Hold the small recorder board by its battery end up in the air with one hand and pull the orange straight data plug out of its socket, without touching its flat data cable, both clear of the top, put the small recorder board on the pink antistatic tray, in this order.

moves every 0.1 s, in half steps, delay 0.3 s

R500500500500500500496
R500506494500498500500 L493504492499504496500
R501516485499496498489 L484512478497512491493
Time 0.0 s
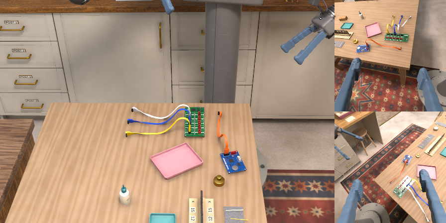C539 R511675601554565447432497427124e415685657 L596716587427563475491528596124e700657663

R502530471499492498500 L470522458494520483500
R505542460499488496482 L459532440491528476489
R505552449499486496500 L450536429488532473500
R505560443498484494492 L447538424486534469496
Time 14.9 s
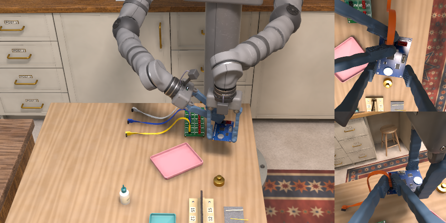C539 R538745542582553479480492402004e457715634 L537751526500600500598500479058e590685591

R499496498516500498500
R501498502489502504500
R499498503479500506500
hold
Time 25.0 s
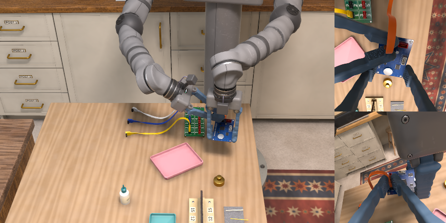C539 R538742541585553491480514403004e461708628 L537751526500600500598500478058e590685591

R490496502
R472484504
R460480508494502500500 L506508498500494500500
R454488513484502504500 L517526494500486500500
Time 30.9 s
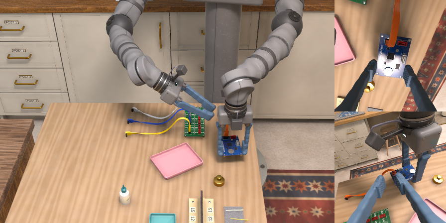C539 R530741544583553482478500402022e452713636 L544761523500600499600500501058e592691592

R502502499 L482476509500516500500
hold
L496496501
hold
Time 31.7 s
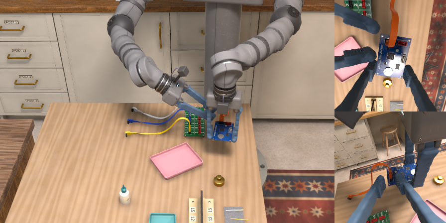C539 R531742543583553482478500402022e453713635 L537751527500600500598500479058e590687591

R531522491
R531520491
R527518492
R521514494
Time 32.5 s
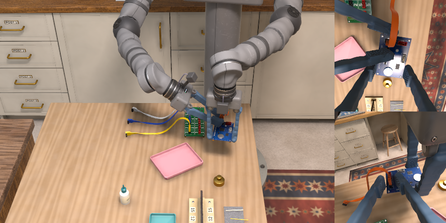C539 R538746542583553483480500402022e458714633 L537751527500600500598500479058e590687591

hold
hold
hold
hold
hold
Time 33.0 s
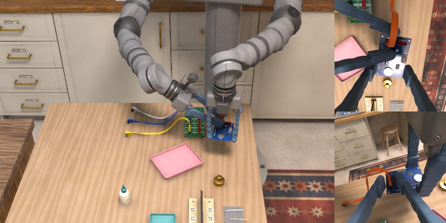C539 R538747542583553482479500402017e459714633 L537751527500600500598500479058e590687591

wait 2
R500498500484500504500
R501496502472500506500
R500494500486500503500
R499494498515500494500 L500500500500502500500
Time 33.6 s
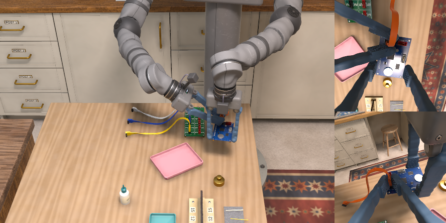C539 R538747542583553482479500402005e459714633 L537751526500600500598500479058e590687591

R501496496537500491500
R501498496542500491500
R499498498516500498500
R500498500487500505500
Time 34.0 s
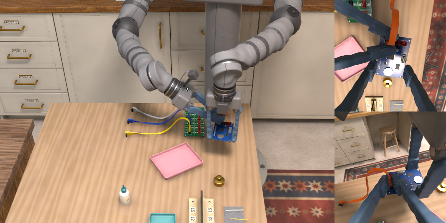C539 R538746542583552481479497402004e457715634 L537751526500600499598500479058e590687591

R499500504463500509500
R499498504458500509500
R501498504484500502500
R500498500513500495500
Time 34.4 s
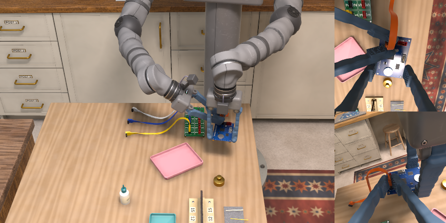C539 R538746541583553484480503402004e460712631 L537751526500600500598500478058e590687591

R501498496537500491500
R500498494542500491500
R501498497518500496500
R501500502486500503500e492516514
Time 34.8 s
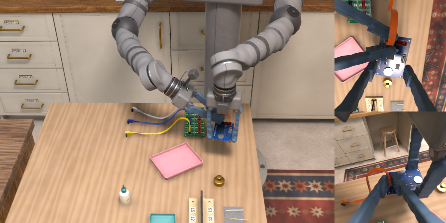C539 R538746542583553480479496402004e456715634 L537751526500600500598500478058e590687591

R500500506463500509500e475538537
R500500506458500509500
R501498502484500504500
R499498498514500497500
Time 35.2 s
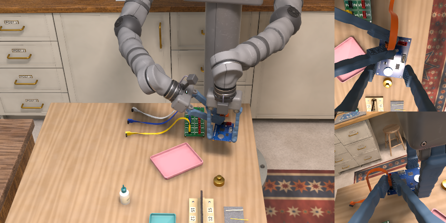C539 R538745541584553484480503402004e460712631 L537751526500600500598500478058e590687591

R498498494537500491500
R501500496542500491500
R499500498516500496500
R501498502488500502500
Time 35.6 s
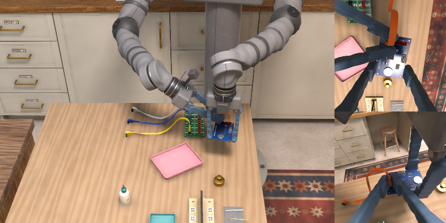C539 R538745542583553481479496402004e457715634 L537751526500600500598500478058e590687591

R499498503479500506500
hold
hold
hold
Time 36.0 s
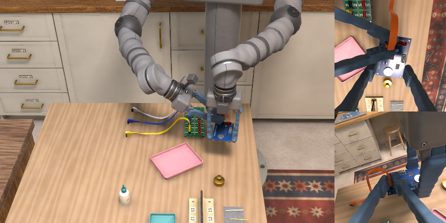C539 R538745542584553485480504402004e460712631 L537751526500600500598500478058e590687591

hold
R500492500
R500482500 L502500499
R500478500 L517498494
R500482500 L537496484
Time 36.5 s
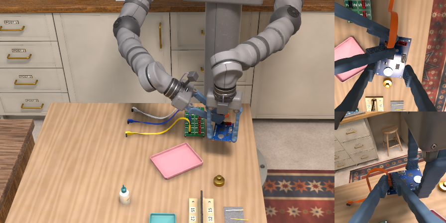C539 R538745542583553483480500402004e458713632 L537751526500600500598500478058e590687591

R499500498500498506500 L562494473
R499522498501496515500 L581492464
R499548496504492524500 L588490461
R498566494505490530500 L588490461
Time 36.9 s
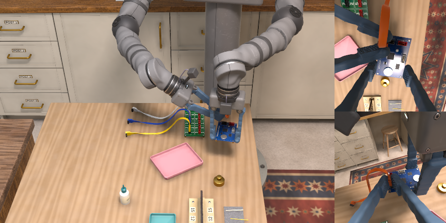C539 R538742542583553483480500402004e457712632 L540751525500600500598500478058e592687591

R495574491505488537500 L571492468
R493578492506488538500 L555494476
R491578493506488540500 L531496485
R493578494506488538500 L516498492
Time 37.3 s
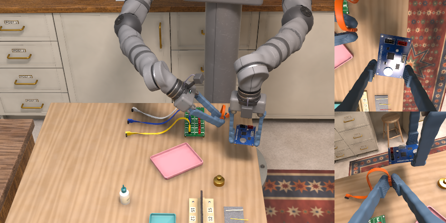C539 R538750541576564487484500401004e460709629 L555749519500600500598500478058e599686589

R495570493504490535500
R496562495503492526500
R497548497502496516500
R497538499499498509520
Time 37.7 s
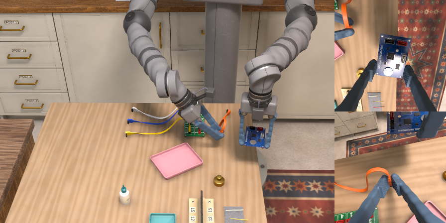C539 R537763540561579495492500400004e469703622 L560749516500600500598500479058e602685589

hold
hold
hold
R500502500
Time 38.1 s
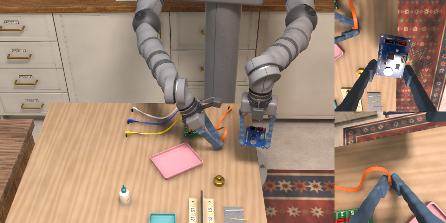C539 R536771539553585497494500400004e477701620 L560749516500600500598500478058e602685589

hold
R498498501 L498500501
R492484501 L490500502498502501500
R479466501 L480498503497506503500e502498499
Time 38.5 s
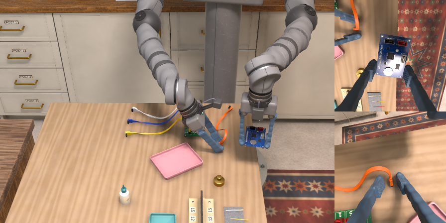C539 R536772539553585497494500400026e478701620 L560749516500600500598500478058e602685589

R462446506 L469498503495508504500e502500499
R449432512 L459496504493512505500e502502499
R436432528 L436496506488518509500
R428440541502500499500e400496535 L414496510484526510500
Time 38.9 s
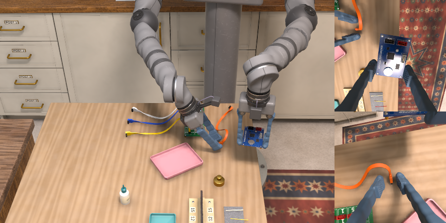C539 R534769539553585497494500400026e475701620 L558749517499600499597500477058e602685589

R422448554e397500544 L393494511480532514500
R418454560 L381494512478536515500
R417458564 L375494514476538515500
R417458564 L373492513476538517500
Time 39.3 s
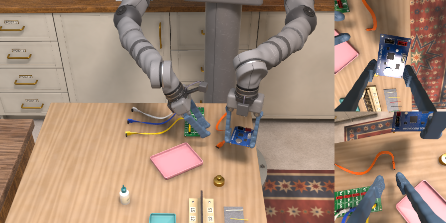C539 R524758544553585496494499400026e461698623 L547748517494600492594502466058e602686589

R419458564 L373490513475538518500
R419458564 L373490513475538518500
R419458564 L373492514474538516500
R419458564 L376498516476536515500
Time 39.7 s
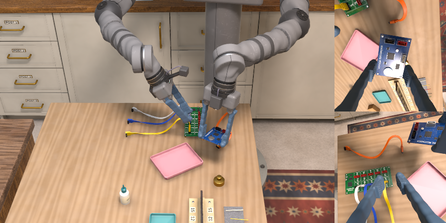C539 R510750554553585496494499400026e443698632 L526747519483597481584504446058e597689590

R422460561 L394524513480530514500
R429464556 L418552509484524510500
R444470544 L453570505489514506500
R457478535 L477566502
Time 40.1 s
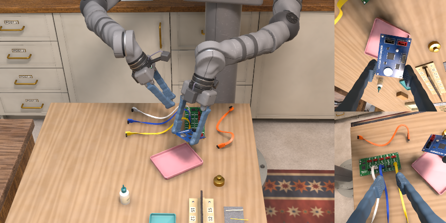C539 R496743565553585496494499400026e429695642 L505746522469591473570502428058e590692593

R475486520 L494544500
L502522499
hold
hold
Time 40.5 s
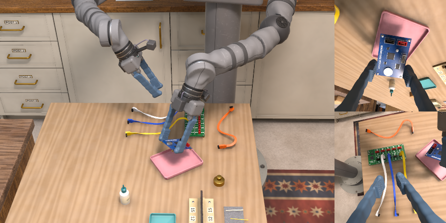C539 R486738572553585496494500400026e421691651 L496756522464588470563500423058e583697596

hold
L500500500
hold
hold
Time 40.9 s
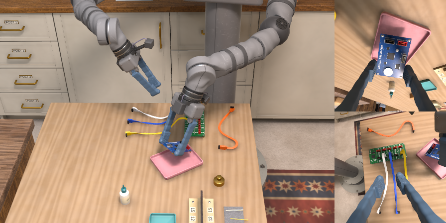C539 R485738573553585497494500400026e420691652 L497758522464588470563500423058e583698596

hold
hold
L500512500500500500506
L499524498
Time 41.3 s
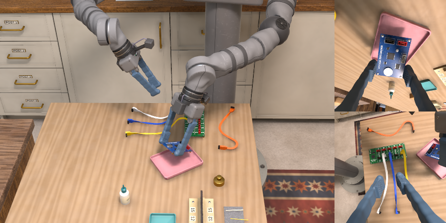C539 R485738573553585497494500400026e420691652 L496758522464588470563500423058e583698596

L499534498
L499534498
L499532496
L496530495
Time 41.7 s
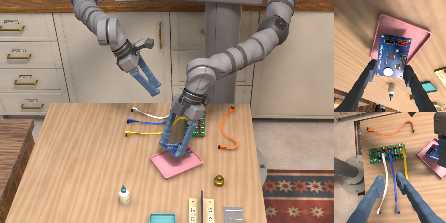C539 R485738573553585497494500400026e420691652 L497760522464588470563500423058e583698597

L493528494
L491530493
L491530493500500500500
L493526492500500500510
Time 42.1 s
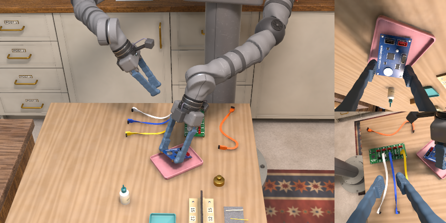C539 R485738573553585497494500400026e420691652 L496766522464588471563500423059e580700598

L494516496500500500509
L497508497
hold
hold
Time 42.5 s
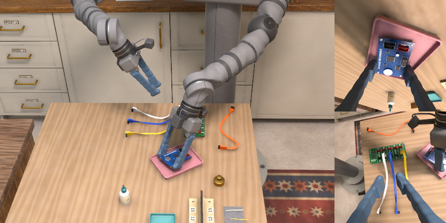C539 R485738573553585497494500400026e420691652 L495770521464589471563501423059e574699600

hold
hold
hold
L509478507
L521456516e571510474
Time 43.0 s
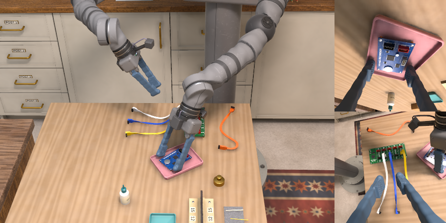C539 R485738573553585497494500400026e420691652 L494771520464589471563500423068e573698601

L541430525
L562420535
L583418540
L598424541
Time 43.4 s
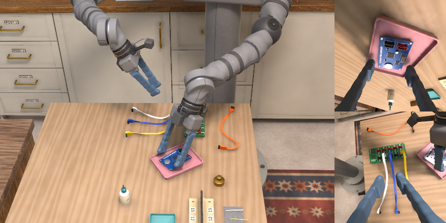C539 R485738573553585497494500400026e420691652 L496766522464588470563500423068e578699599

L604430541
L601438538
L584448533
L565462525
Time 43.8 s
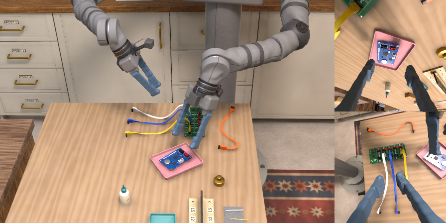C539 R485738573553585497494500400026e420691652 L510753528464588470564499423068e600701594

L538476516
hold
hold
hold
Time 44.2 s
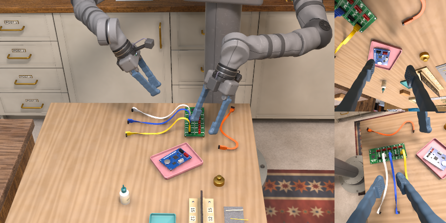C539 R485738573553585497494500400026e420691652 L523745533464588470563500423068e618700594

hold
hold
hold
hold
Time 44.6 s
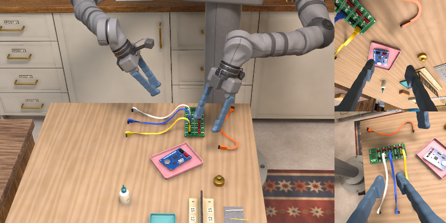C539 R485738573553585497494500400026e420691652 L525744534464588471563500423068e620700594

hold
hold
hold
hold
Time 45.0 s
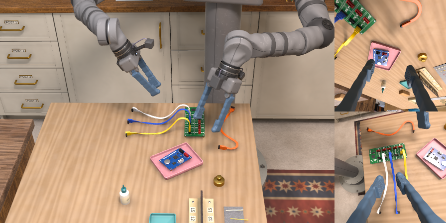C539 R485738573553585497494500400026e420691652 L525744534464588471563500423068e620700594

hold
hold
hold
hold
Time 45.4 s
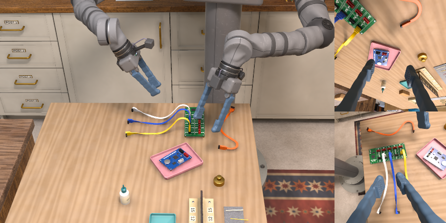C539 R485738573553585497494500400026e420691652 L525744534464588471563500423068e620700594

done
